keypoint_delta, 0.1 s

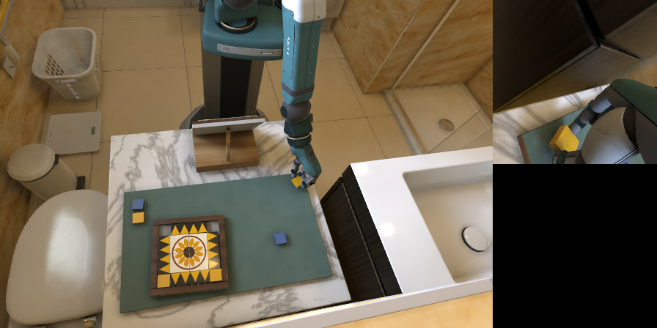R 235 783 397, -14 98 -13, 61 -2 -79, 14, tips 15 26 124, 15 66 126, 7 44 63. Base. Camera 822, 8 87 49, 100 -9 0

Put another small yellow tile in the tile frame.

R482478488507501490489501512t501510498i501490498m500500500 B500500500
